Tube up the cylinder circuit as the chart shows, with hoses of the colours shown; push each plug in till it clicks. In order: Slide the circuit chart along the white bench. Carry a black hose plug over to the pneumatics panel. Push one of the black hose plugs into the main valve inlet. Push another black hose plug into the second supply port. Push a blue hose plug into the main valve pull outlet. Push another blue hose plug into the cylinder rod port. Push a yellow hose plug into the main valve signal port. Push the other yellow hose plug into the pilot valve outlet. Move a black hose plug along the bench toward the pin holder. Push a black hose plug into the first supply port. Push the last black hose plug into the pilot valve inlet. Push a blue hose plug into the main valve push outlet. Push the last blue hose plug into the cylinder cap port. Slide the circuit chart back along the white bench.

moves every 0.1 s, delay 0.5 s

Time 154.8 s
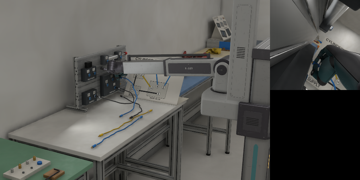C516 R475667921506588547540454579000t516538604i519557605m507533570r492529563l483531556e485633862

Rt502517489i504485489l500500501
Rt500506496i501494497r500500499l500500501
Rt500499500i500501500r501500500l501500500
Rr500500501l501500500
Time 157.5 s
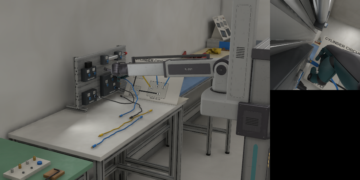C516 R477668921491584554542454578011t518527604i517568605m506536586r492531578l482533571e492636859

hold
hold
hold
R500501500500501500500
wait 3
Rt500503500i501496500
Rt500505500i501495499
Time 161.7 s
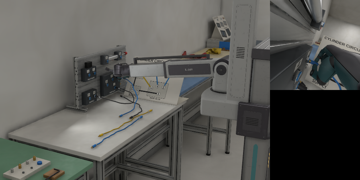C516 R477668921487582556544454577000t517537604i519557604m507533570r492529565l483531557e496637858

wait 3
R496501501t504518488i505482486
R495501501t504520486i505480484r500500498
R494501502t504521485i505479483
R494501502
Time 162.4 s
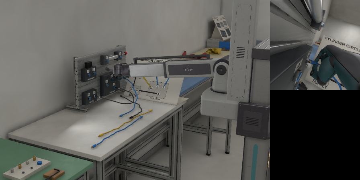C516 R477668921487582556544454577000t516537604i519557604m507533570r492529565l483531557e495637858

R493501503
R492501503t505521485
R492501503
R492502503
hold
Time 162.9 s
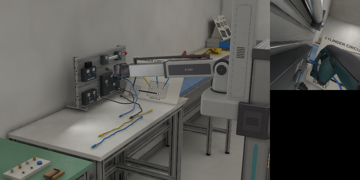C516 R476668921487582556544454577000t516537604i519557603m507533570r492529564l483531557e495637858

hold
hold
hold
hold
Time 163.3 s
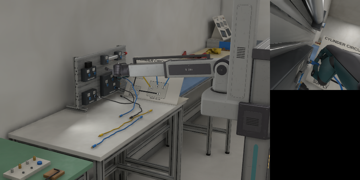C516 R476668922487581557544454577000t514538604i519556603m507533570r492529564l483531557e494637859

hold
R494503502
R495504502
R494504502
R493504503
R493503502
R492503501
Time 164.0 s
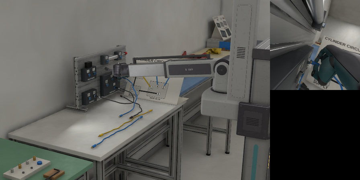C516 R475668922487581557544454577000t514538604i519556603m507533570r492529564l483531557e494637859

R492502501
hold
R493501502
R494501503
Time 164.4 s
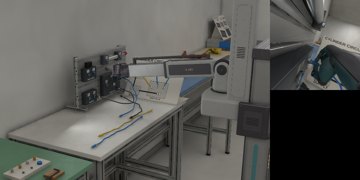C516 R475668922487581557544454577000t514538604i519556602m507533570r492529564l483531557e494638859

R496502503
Rt506521484i505481485
R496503503
R494503502
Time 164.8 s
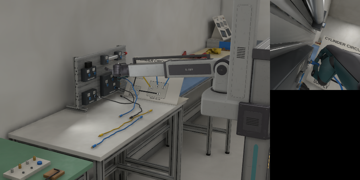C516 R475668921487581557544454577000t514538604i519556602m507533570r492529564l483531557e494638858

hold
hold
hold
hold
hold
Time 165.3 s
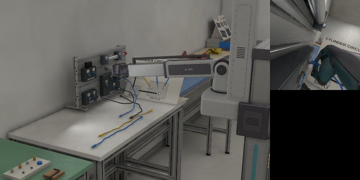C516 R475668922487581557544454577000t515538604i519556602m507533570r492529564l483531557e493637859

R499502502
R502501501
R503500501500500499500
R503500500
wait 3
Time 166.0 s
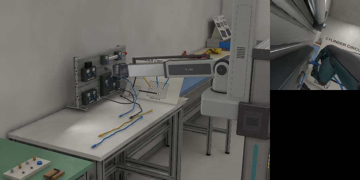C516 R475668922487581557544454577000t515538604i519556602m507533570r492529564l483531557e493637859

hold
Rt504522483
hold
hold
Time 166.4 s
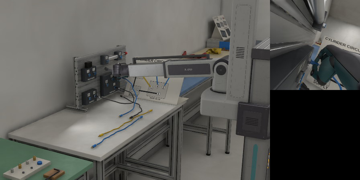C516 R475668922487581557543453577000t516537605i519556602m507533570r492529564l483531557e494637858

Rt502512492i502490494r500500499
Rt501500500i500500499r500500499
Rt500499500i500501500r499500500
Rr499500500
Rt500499499r500500499
Rt500499499i500501500r500500499
Rt500495500i499505501m500500501r501500500l500500501
Rt500491499i498510502m500502505r500500503l500500502
Rt500490499i498511502m500501510r499502509l500500509
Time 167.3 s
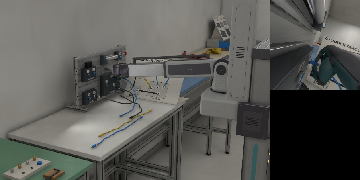C516 R475668921487582557543453577000t516536606i519558603m507533570r492529564l483531557e494637858

Rt501495499i499506502m500502512r499502509l500499508
Rt501500500m500501507l500501508
Rt501502500m500502505r500501504
Rm500501503r500501503l500502505
Rr500501503l500501502
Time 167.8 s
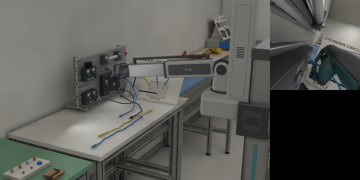C516 R476668922487581557544453577002t517531605i519562604m507533571r492529565l483531557e495637858

Rm499501503l500501502
Rl500500502
Rm500501502l500500502
R501495497
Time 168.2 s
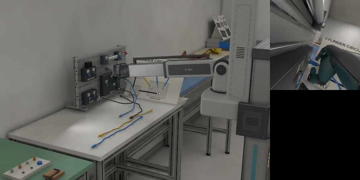C516 R476668922487581557543453577010t517526604i518569605m507535582r491531575l482531566e495637858

R503486490
R503481482499497500500
R502482476498493500500
R501486474497490501500
R500489475496489501500
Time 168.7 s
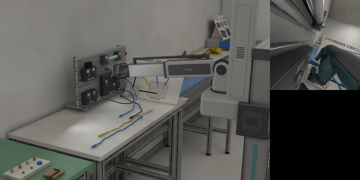C516 R476667921487581557543453577010t518527604i518568606m506536586r491532578l482532570e495637858

R499492477497490500500
R499493480497491500500
R499495486497493500500
hold
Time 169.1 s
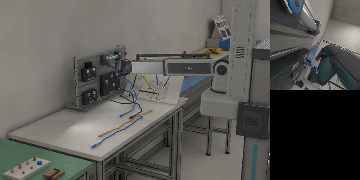C516 R477660912483583554538455581010t518527604i518568606m507536586r491532578l482532570e498630852

hold
R500501501
hold
B499496500
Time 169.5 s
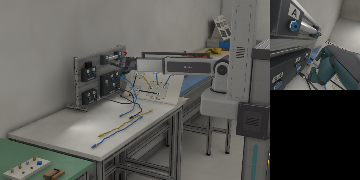C516 R476656902475585547526459588010t518527604i518568606m507536586r491532578l482532570e506625843

B495486500
B490473500
B487465500
B487464500
B489469500
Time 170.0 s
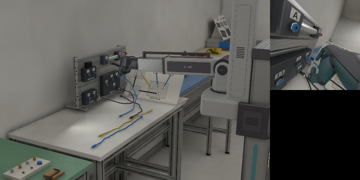C516 R476656901475585546524460588010t518527604i518568606m507536586r491532578l482532570e508624842

B493482500
hold
hold
hold
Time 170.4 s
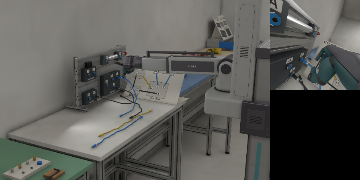C516 R484656909475585546525460588010t518527604i518568606m507536586r491532578l482532570e516624850

hold
hold
hold
hold
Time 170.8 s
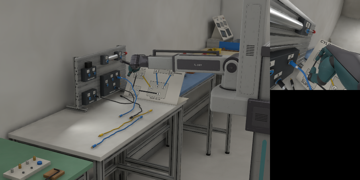C516 R491656915474585546525460588010t518527604i518568606m507536586r491532578l482532570e522624856

R499505489498495500500
R499510477497490500500
R499513470496487499500
R498514466495484499500
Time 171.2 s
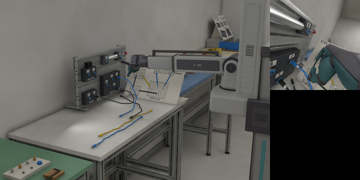C516 R491656915475585546525460588010t518527604i518568606m507536586r491532578l482532570e522624856

R498514463494483499500
R498514462494483498500
R497515462494482498500
R497515462493482498500
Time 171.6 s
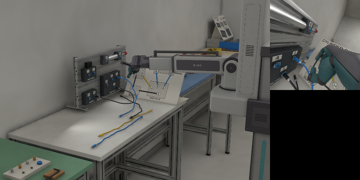C516 R491658910471586542518462591010t518527604i518568606m507536586r491532578l482532570e526625853

R497515461494482497500
R497515461494482497500
R497516461494482497500
R497518461495481496500
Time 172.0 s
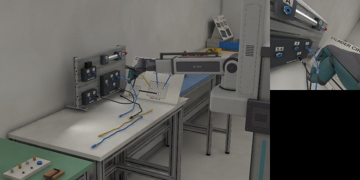C516 R490665893465590527494469595010t518527604i518568606m507536586r491532578l482532570e535627844

R497518461496481496500
R497518461496482496500
R497520462495482495500
R497520463496482495500
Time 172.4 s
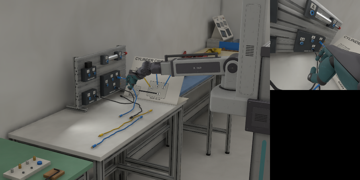C516 R488672875464593510468477592010t518527604i518568606m507536586r491532578l482532570e541629837

R497519465497482496500
R497518468497484496500
R497516473497486496500
R497514477497487496500
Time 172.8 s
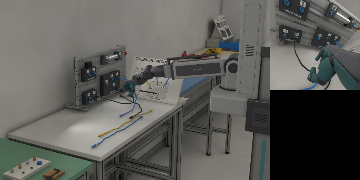C516 R487680857469595496443485580010t518527604i518568606m507536586r491532578l482532570e545633831

R497512481497488497500
R497510484498490497500
R498508488498492498500
R498506491499493498500
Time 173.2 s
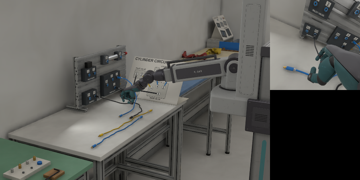C516 R487688840478596485423492564010t518527604i518568606m507536586r491532578l482532570e544637826

R499503496
hold
R500500501499500500500
hold
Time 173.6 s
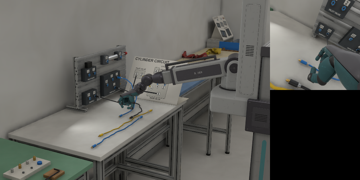C516 R486693831486597479413498549010t518527604i518568606m507536586r491532578l482532570e542640824

hold
hold
hold
hold
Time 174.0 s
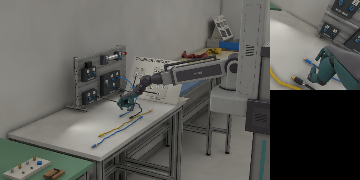C516 R486695828489597477410500544010t518527604i518568606m507536586r491532578l482532570e541641824

R492508497500501500500
R485515494500502500500
R486516495500502500500
R491515498
R495514499
R498511500
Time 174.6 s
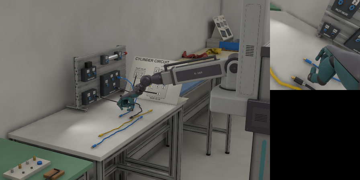C516 R485695828489597477410500544010t518527604i518568606m507536586r491532578l482532570e541641824

R500506501
hold
hold
Rt500503501i500497501
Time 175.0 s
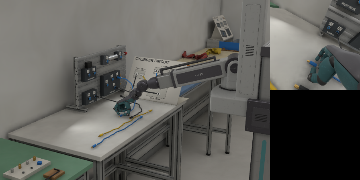C516 R480703826488597477411500546010t518527604i518568606m507536586r491532578l482532570e535647822

Rt499505500i500496500
hold
Ri500496500
Ri500496500
hold
Rt500502501i501496500
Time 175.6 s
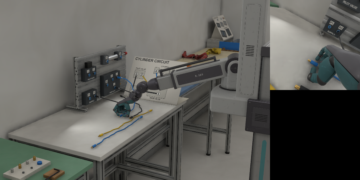C516 R480704826488597477411499546010t518527604i518568604m507536586r491532578l482532570e535649822

Rt500503501i501496500
hold
Rt500503502
Rt500503500i500497499m500499499r500499498l501500500
